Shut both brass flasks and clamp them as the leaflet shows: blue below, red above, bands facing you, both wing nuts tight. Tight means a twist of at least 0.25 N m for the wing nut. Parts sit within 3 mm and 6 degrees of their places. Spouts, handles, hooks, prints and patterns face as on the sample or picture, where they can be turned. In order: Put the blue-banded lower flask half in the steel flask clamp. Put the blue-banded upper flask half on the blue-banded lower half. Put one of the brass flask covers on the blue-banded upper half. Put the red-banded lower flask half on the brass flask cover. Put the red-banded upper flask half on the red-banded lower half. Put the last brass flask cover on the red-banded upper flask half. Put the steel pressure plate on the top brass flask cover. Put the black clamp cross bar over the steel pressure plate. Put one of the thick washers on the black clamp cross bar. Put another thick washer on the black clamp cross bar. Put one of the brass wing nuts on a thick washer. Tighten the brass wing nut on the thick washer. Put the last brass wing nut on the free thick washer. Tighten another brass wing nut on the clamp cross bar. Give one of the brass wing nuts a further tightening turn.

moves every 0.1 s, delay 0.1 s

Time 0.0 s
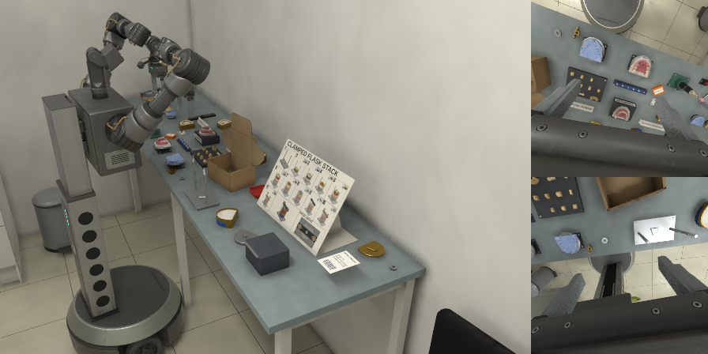C528 R419680731500600500553500415110e438615671 L379680803500600500447500584110e331612844

hold
B500500498
B499500494
B498500487
B498500480
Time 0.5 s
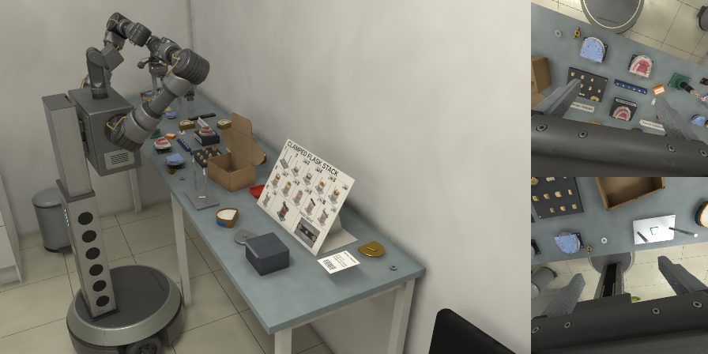C528 R419680730500600500552500415110e438615670 L379680802500600500447500585110e331612844

B497500473
B496500467
R500500499 L501500499 B495500460
B494500454
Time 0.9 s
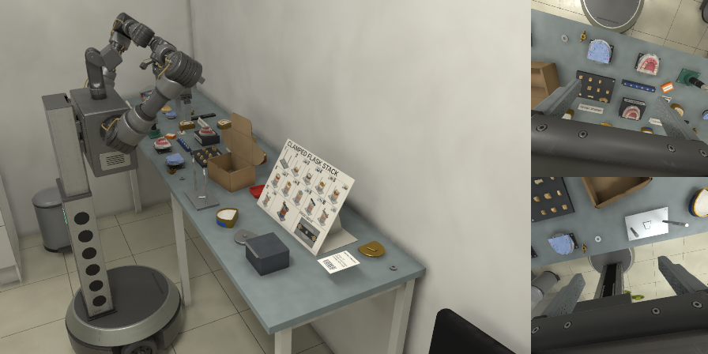C528 R418680721500600500545500411110e433615661 L385680796500600500455500589110e339612843

B494500449
B493500444
R500500499 B493500439
B492501434
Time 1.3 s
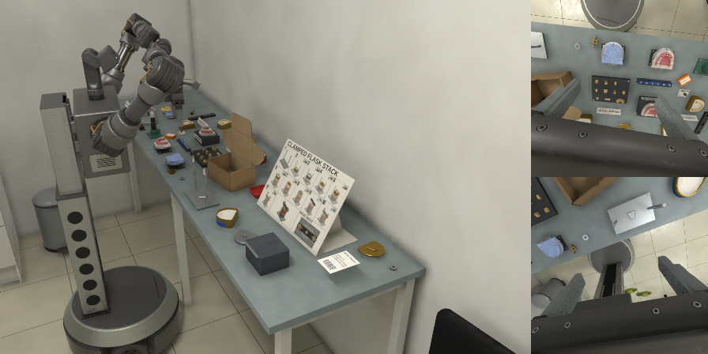C528 R414680705500600500531500405110e420615644 L393680784500600500469500595110e354612838

B491501430
B491501427
B490501422
B490501421
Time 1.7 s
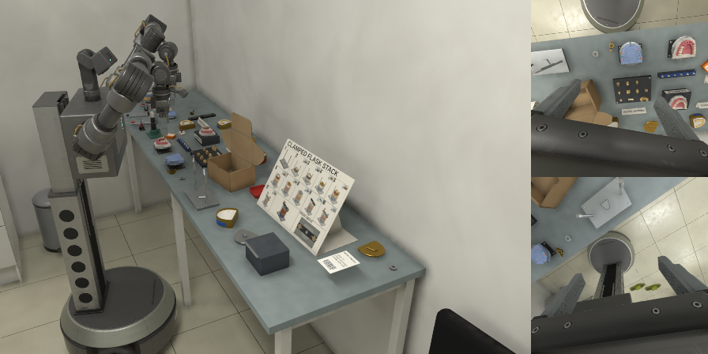C528 R405680684500600500510500401110e398615624 L401680767500600500490500599110e373612827

B490501418
B490501415
B489501415
B489501414
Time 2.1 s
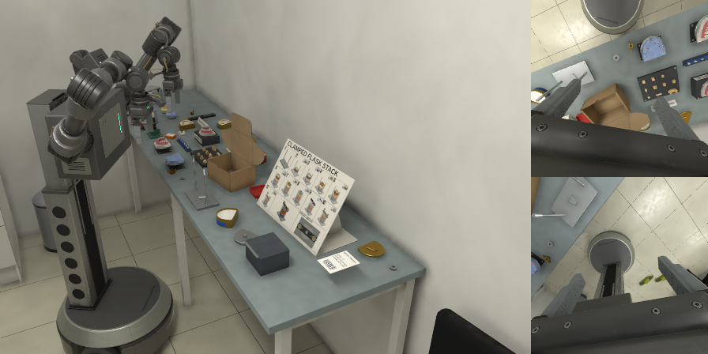C528 R389680664500600500486500401110e368615607 L405680745500600500514500599110e393612810

B490501413
R499499500 L499500500 B490501412
B489501414
L500500500 B489501415
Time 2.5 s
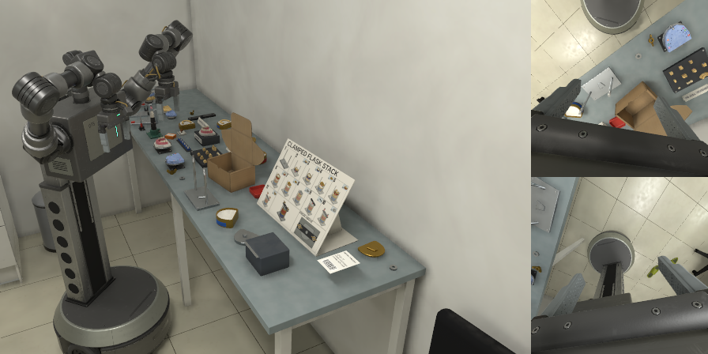C528 R367680647500600500461500408110e333615597 L403680721500600500539500592110e409612787

R499500501 B490501415
B490501419
B490501421
B491501424
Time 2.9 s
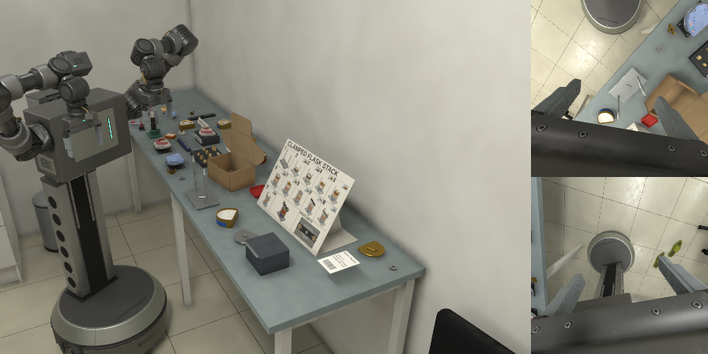C528 R343680636500600500440500420110e298615597 L396680699500600500560500580110e418612762

B492501428
B492501431
B492501436
B492501441
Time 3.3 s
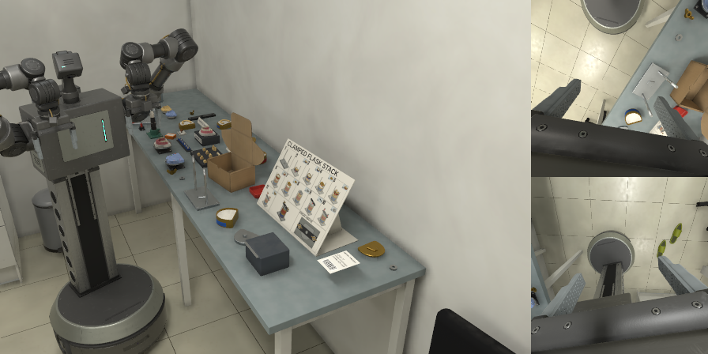C528 R321680632500600500424500435110e267615603 L386680683500600500576500565110e420612739

R501500501 B493501446
B494501452
L501500501 B495501457
B496501463
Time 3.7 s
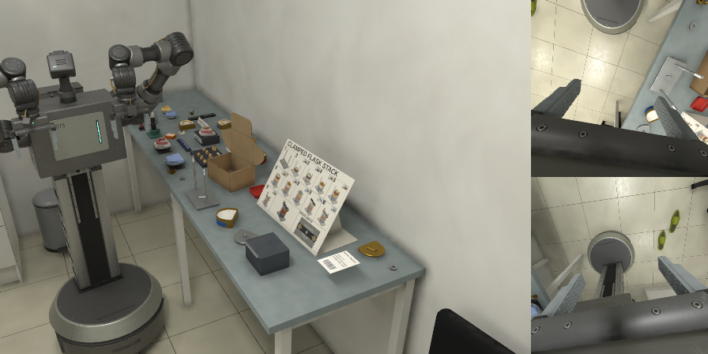C528 R304680633500600500415500447110e246615613 L376680673500600500585500553110e419612722

B497501469
B497500475
B498500482
R501499500 L501500501 B499500489
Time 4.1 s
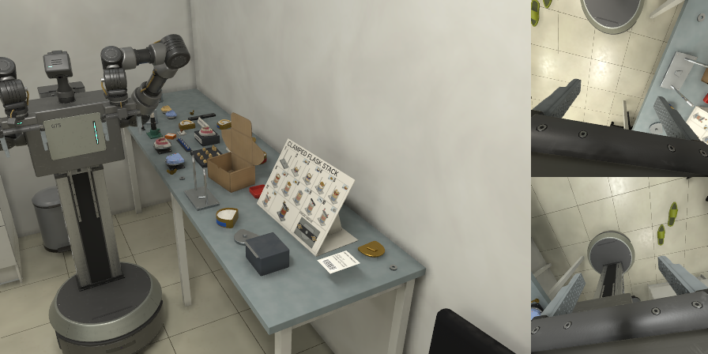C528 R295680634500600500411500455110e235615620 L371680667500600500589500545110e417612712

B499500495
R502500500 B495500499
B487500500
B476500501
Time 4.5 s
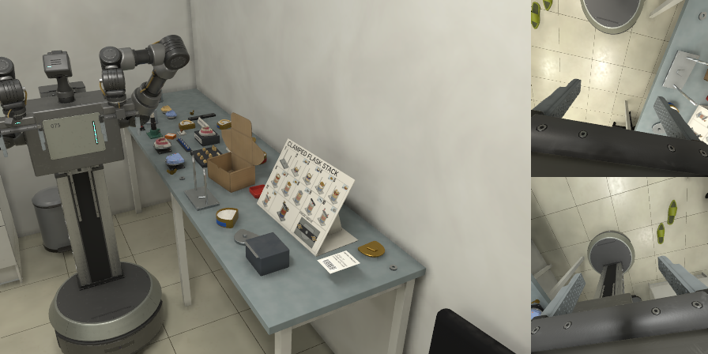C528 R294680634500600500410500456110e232615622 L370680667500600500590500544110e416612711

B466500502
B457500503
B450500503
B443500503
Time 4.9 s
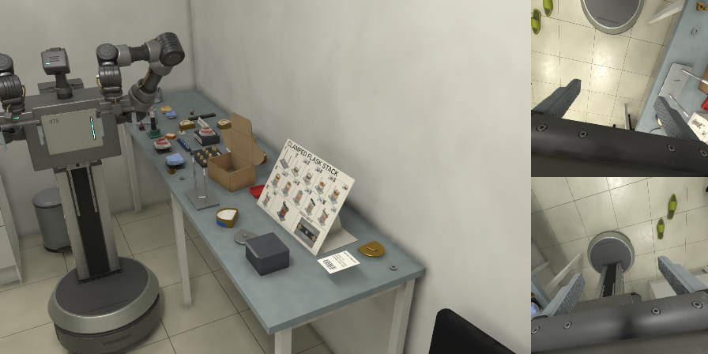C528 R287680649500600500410500456110e226615634 L362680681500600500590500544110e410612722

B437500502
B434500502
B431500501
B429500501
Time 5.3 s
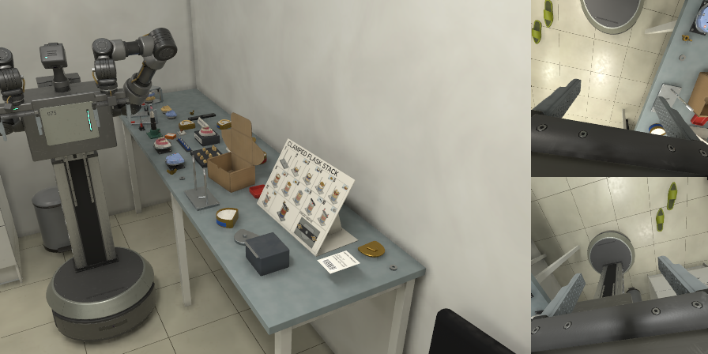C528 R275680673500600500410500456110e215615657 L351680705500600500590500544110e399612745

B429500501
B431500501
B434500501
B440499501
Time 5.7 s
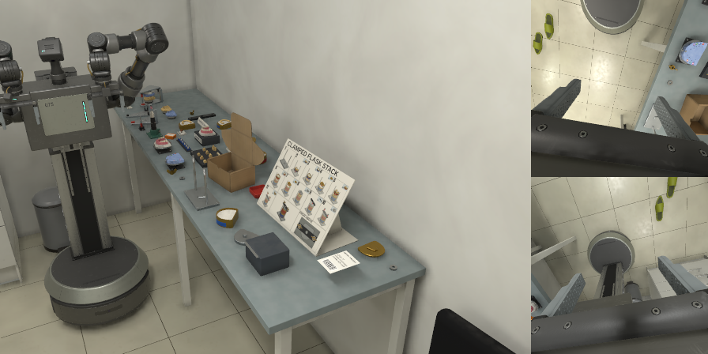C528 R262680700500600500410500456110e202615684 L338680732500600500590500544110e386612773

B445499501
B451500500
B460500498
B469500499
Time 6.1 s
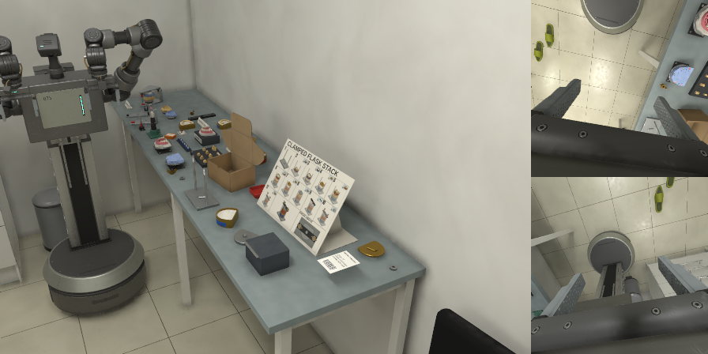C528 R252680720500600500410500456110e192615705 L328680753500600500590500544110e375612794

B479500500
B488500500
hold
hold
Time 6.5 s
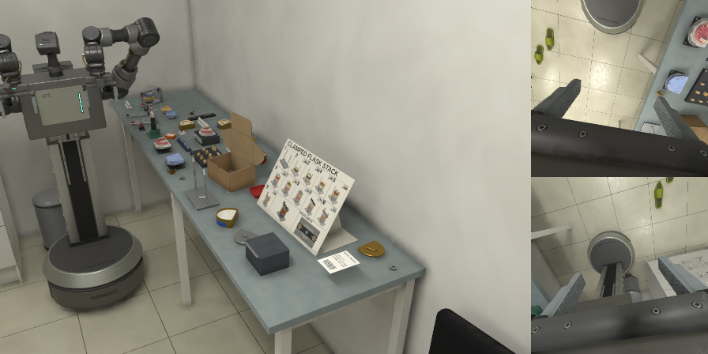C528 R249680727500600500410500456110e187615714 L324680760500600500590500544110e371612803

hold
hold
hold
hold
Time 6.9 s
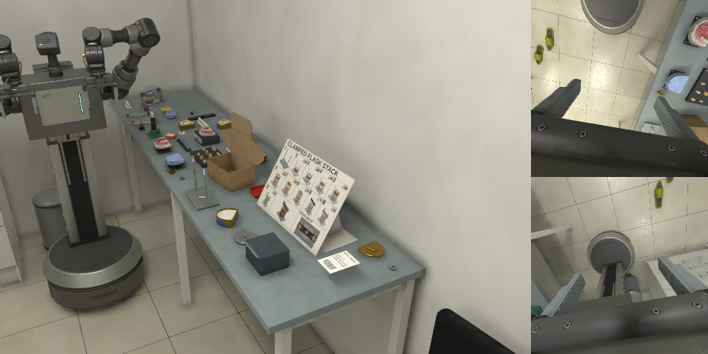C528 R249680727500600500410500456110e187615714 L325680759500600500590500544110e371612803

hold
hold
hold
hold
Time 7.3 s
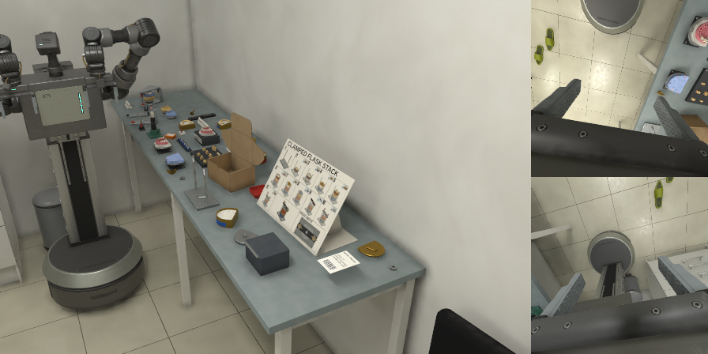C528 R249680727500600500410500456110e187615714 L325680759500600500590500544110e371612803

L499500501500498501500
L499501500500496502500
L499501500501494504500
L499501499501493505500
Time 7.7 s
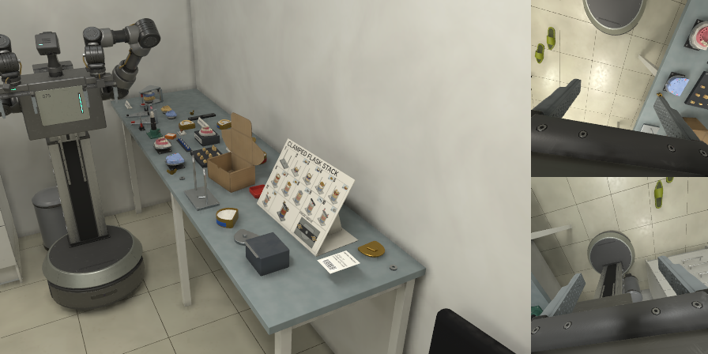C528 R249680727500600500410500456110e187615714 L324680760498600500588501547110e372612803

L499502499501490506500e512511497
L499502500501488507500
L499502500502486508500
L499502500503484509500e518518498
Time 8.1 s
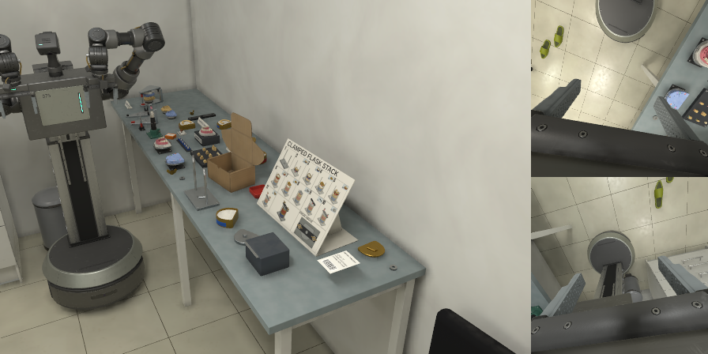C528 R249680727500600500410500456110e187615714 L324681759489599501580508560110e377616802

L499502499504482510500
L500502499505479511500e521524498
L501502499507478511500
L502501500508476512500e523529502
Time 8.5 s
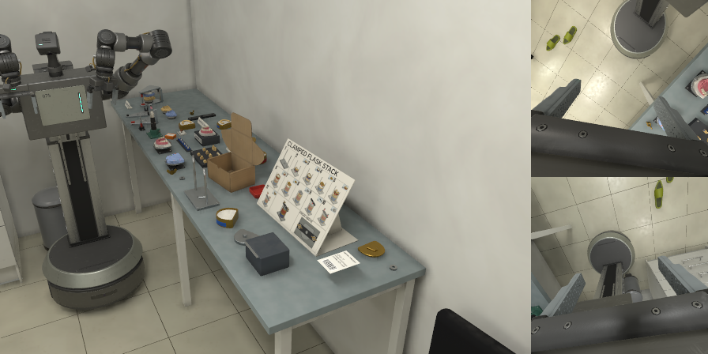C528 R249680727500600500410500456110e187615714 L324682759475597502559513579110e384624802

L503501500509474513500
L505501500511472514500
L507501499513470514500e525535508
L509501500515469514500e524537509
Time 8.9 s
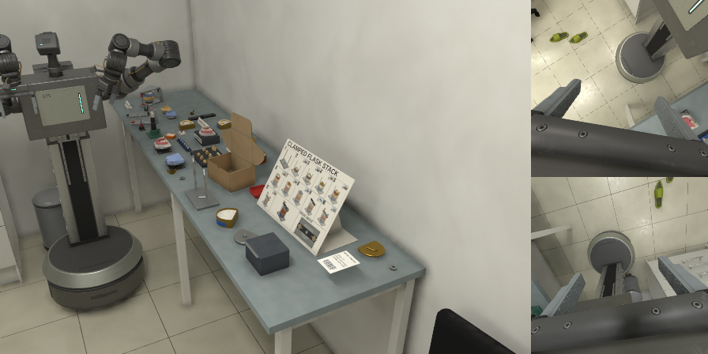C528 R249680727500600500410500456110e187615714 L325682759457590503524508597110e394636804

L511501500517468515500e523538513
L514501500519467515500e522538517
L517502501521466516500e520539520
L519502502523466516500e518537524
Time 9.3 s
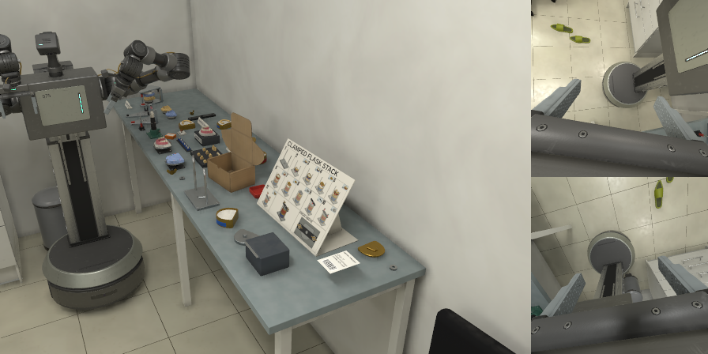C528 R249680727500600500410500456110e187615714 L330682759439579500479484596110e403651809

L522503503526465516500e517538527
L524503504528464516500e514537529
L526505506530464516500e511535532
L528505508531465517500e508532536
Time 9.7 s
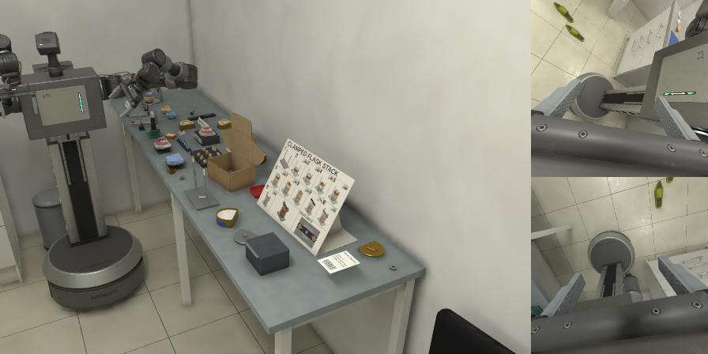C528 R249680727500600500410500456110e187615714 L339684760424565492446445563110e410666819

L530506509532465517500e507529539
L532506511534465517500e505526540
L532507513535466518500e500522542
L532507514536466518500e500516544
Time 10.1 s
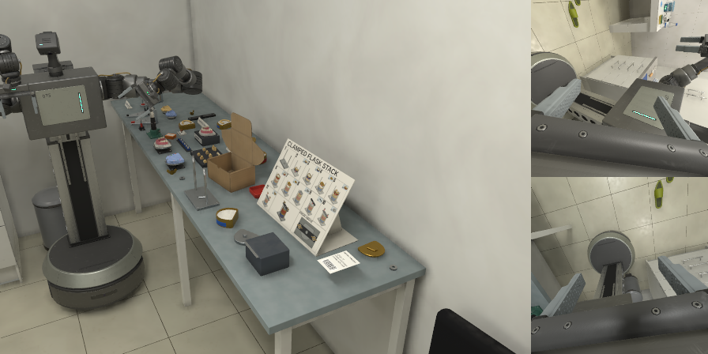C528 R249680727500600500410500456110e187615714 L352686764417552479446416502110e413678834

L533507516536467518500e496511544
L532506518536468518500e494507542
L532506520537467518500e492504542
L531506521537467518500e490498543
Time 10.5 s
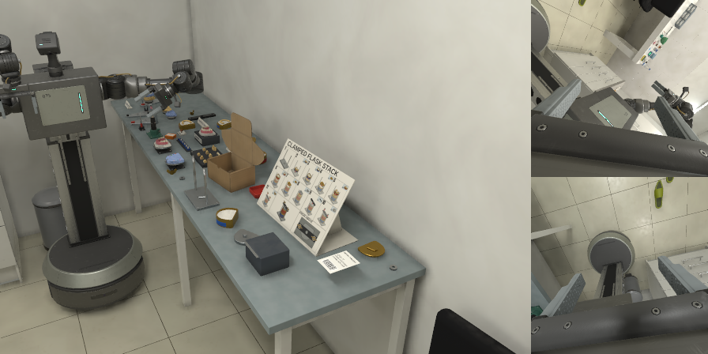C528 R249680727500600500410500456110e187615714 L365689770418545465482421441110e412684852

L531505523537468518500e488492540
L529503523536469518500e487487538
L527502523535469518500e485485535
L525502523534469517500e484481532
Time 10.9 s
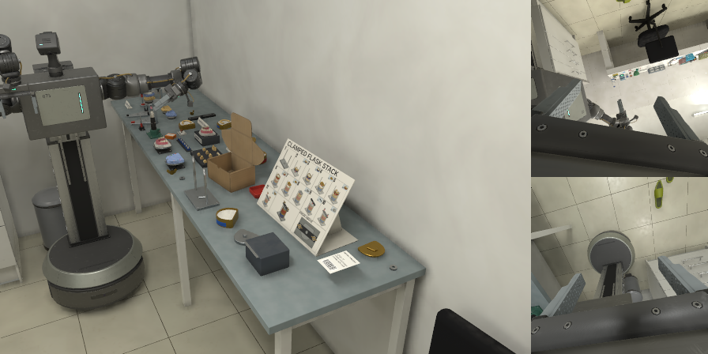C528 R249680727500600500410500456110e187615714 L378691779425547453531463413110e407681869

L524500523533470516500e485476528
L523499522533470516500e484469525
L524499522533468516500e483468523
L524501522532468514500e482464518
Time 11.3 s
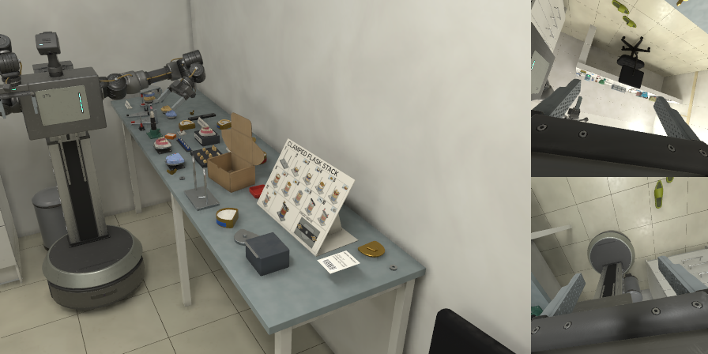C528 R249680727500600500410500456110e187615714 L388691789436555446570513430110e401671881

L525502524533466513500e481460514
L527503527533465511500e480456509
L530505531534463510500e478452505
L531505534532462507500e476451501
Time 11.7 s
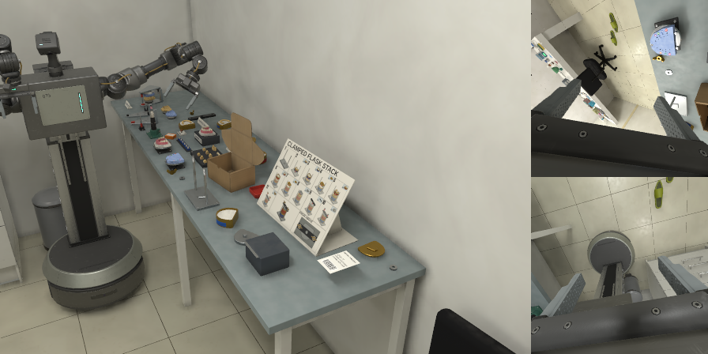C528 R249680727500600500410500456110e187615714 L399692799451570448586548484110e393655887

L531505536531463504500e476452496
L529502537528465501500e478455491
L527500538526468500500e479458487
L524496537523471498500e480462486
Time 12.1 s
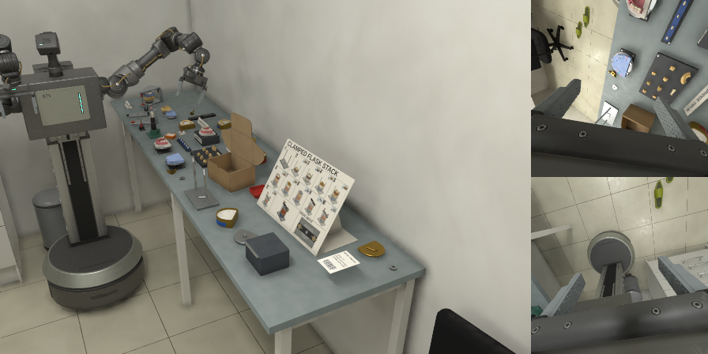C528 R249680727500600500410500456110e187615714 L411693813471588461575546548110e384636886

L522494536521473497500e481465484
L519490533519475496500e482469483
L515489530516477495500e484473483
L513488526514480495500e485476484
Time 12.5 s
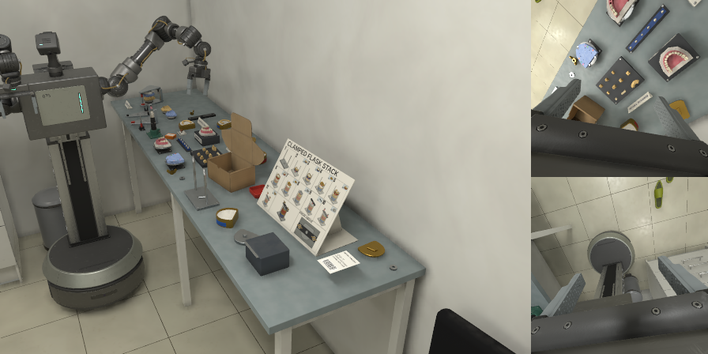C528 R249680727500600500410500456110e187615714 L420690827486597479552525582110e377622880

L511487523513483495500e487479484
L508488518511486496500e490483485
L507489515509488496500e491487487
L505491512507490496500e493490490
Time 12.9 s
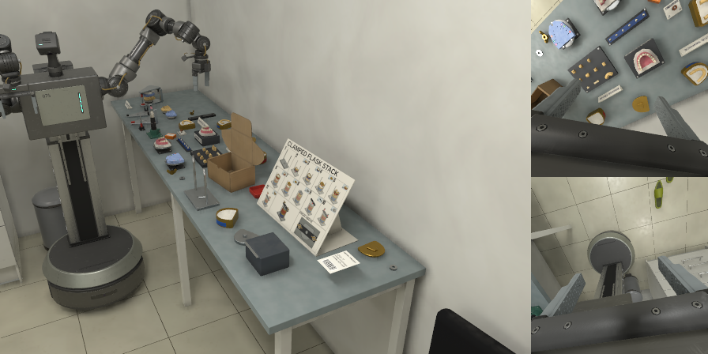C528 R249680727500600500410500456110e187615714 L424685836496600494532507594110e371614873

L503493509505493497500e494493492
L502496505503496498500e496495495
L501498502
hold
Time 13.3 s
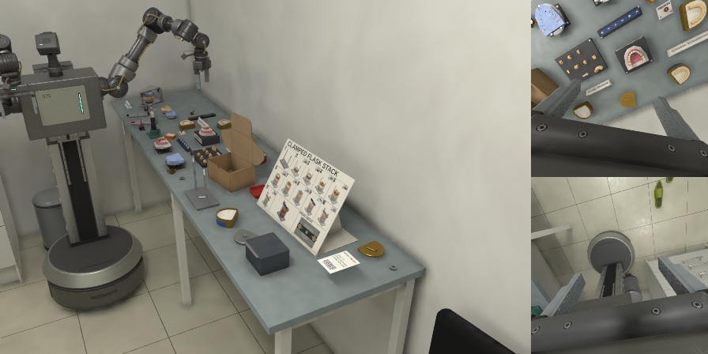C528 R249680727500600500410500456110e187615714 L425683839500600500523500597110e369610870

hold
L500501502500501500485
L502507509500508500500
L505515519500516500500
L508524529500526500500
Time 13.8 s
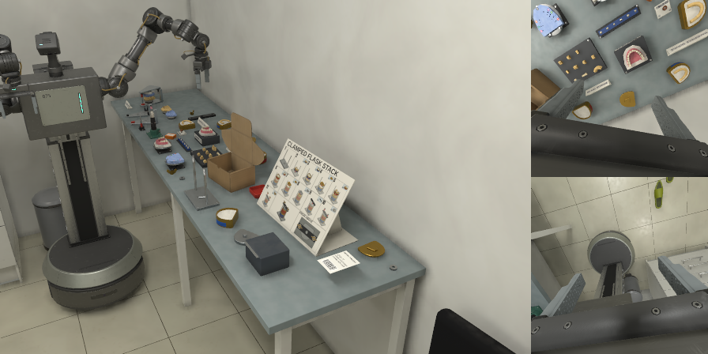C528 R249680727500600500410500456110e187615714 L426684840500600500527500596095e369611871

L510531537500533500500
L511534541500536500500
L510534542500537500500e507519522
L510534542500538500500e507519520
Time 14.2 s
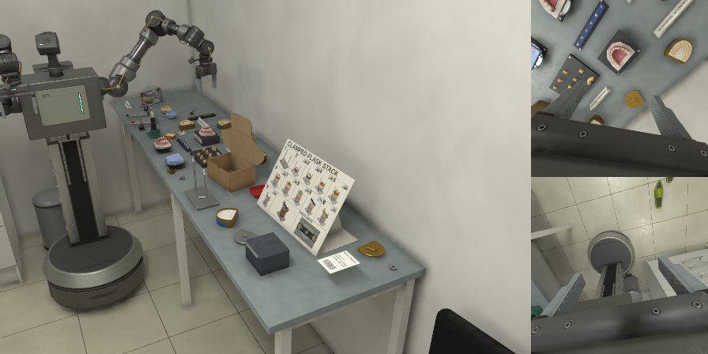C528 R249680727500600500410500456110e187615714 L430695854500600500564500577095e370615878

L511534541501538500500e507517516
L511534542501538499500e507514511
L511534541501538499500
L511534542500538499500
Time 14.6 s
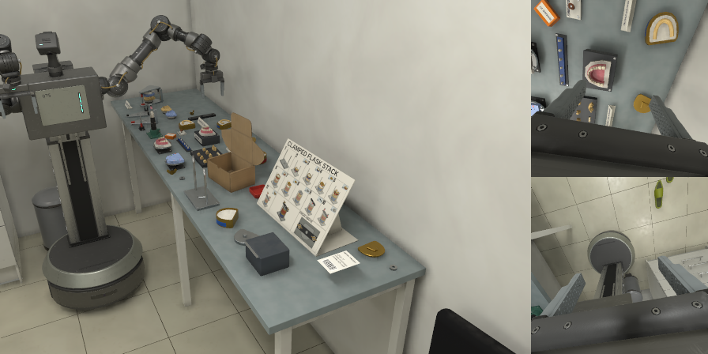C528 R249680727500600500410500456110e187615714 L434709871500600500594501534095e373623885

L511533541500537500500
L510533541501537500500
L511534541501538499500
L511534541500537499500
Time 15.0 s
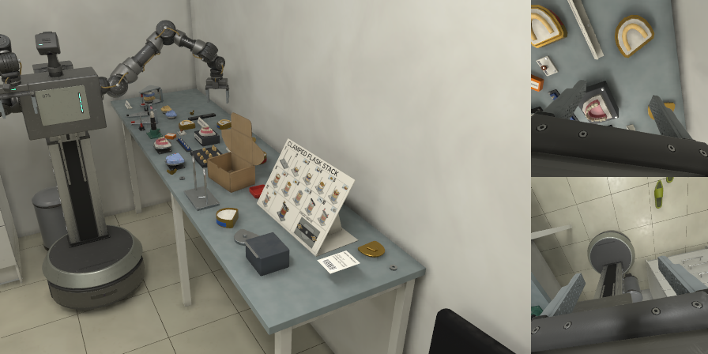C528 R249680727500600500410500456110e187615714 L438723888499600500598501482095e378629887

L511534540500536499500
L509538534501530500500
L507540525501523500500
L504535513500513499500
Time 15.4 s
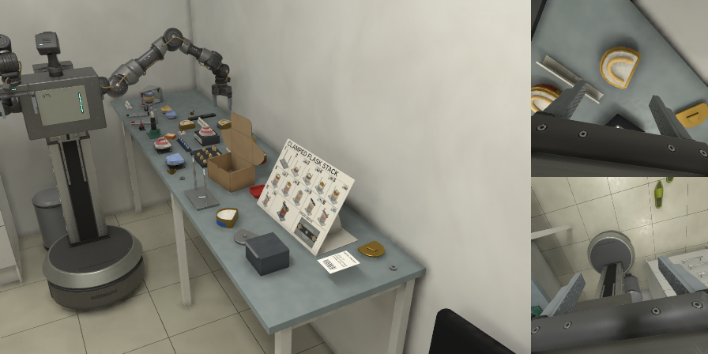C528 R249680727500600500410500456110e187615714 L443738903500600500578500438095e384639888

L501526505500505499500
L500513500
hold
hold
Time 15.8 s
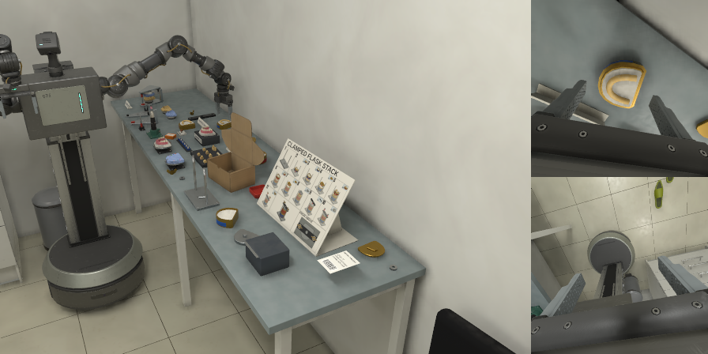C528 R249680727500600500410500456110e187615714 L444749907500600500570500429095e388646890

hold
hold
L501509502
L503518503
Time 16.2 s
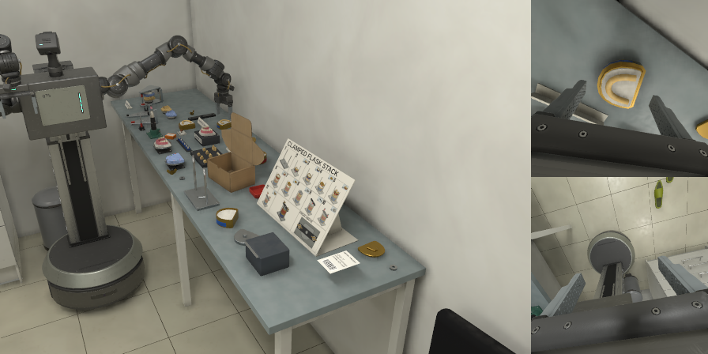C528 R249680727500600500410500456110e187615714 L444749907500600500570500429095e388646890

L503523502
L501523501
L500521500
L500518500
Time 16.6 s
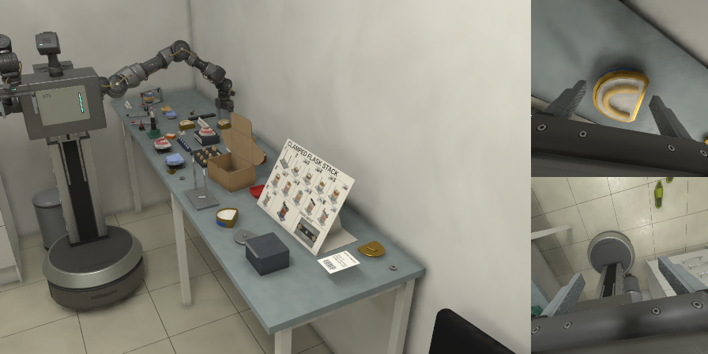C528 R249680727500600500410500456110e187615714 L445758907500600500570500429095e390652890

L499511500
hold
hold
L500499500500500500467
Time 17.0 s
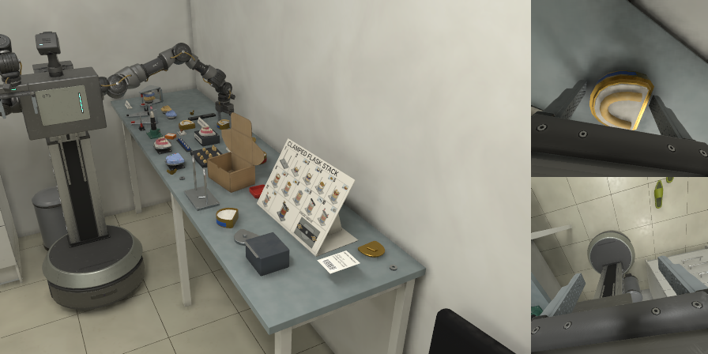C528 R249680727500600500410500456110e187615714 L445762907500600500570500429095e391656891

hold
hold
hold
hold
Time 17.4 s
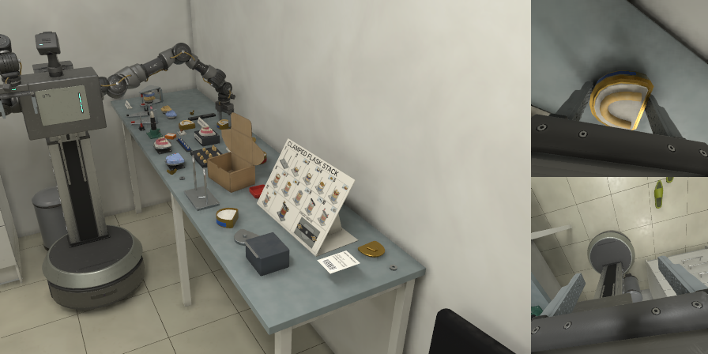C528 R249680727500600500410500456110e187615714 L445762907500600500570500429077e391656891

hold
L499487499
L498473499
L497455498
L494445495500499500500
L491444486500496500500
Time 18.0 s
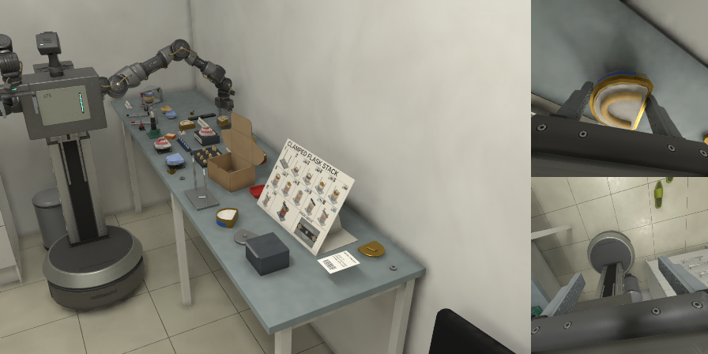C528 R250680727500600500410500456110e187615714 L444754907500600500570500429077e389649890

L488450475500491500500
L484464462500486500500
L480476453500483500500
L478486448499481500500
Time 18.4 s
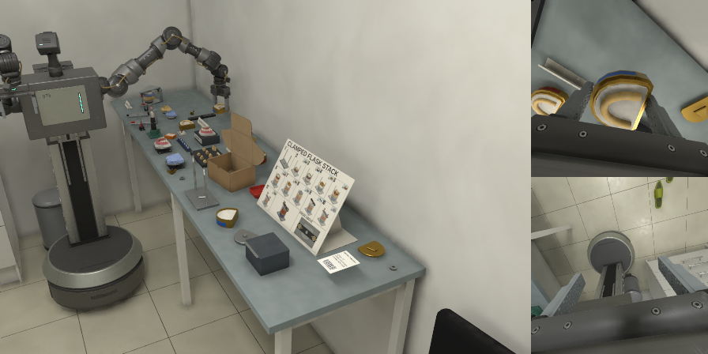C528 R249680727500600500410500456110e187615714 L440734898500600501578500438077e381634888

L477490447499480500500
L477494446499480501500
L476495445499480501500
L477496445500480500500e500495495
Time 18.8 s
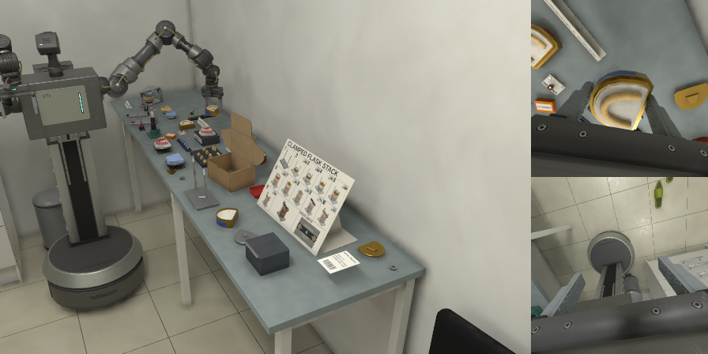C528 R249680727500600500410500456110e187615714 L431731877500600501592500461077e376628888

L477496446500480500500e502496493
L477496446499480500500e506499491
L477495445499481500500e509501490
L477495446499481501500e512501486
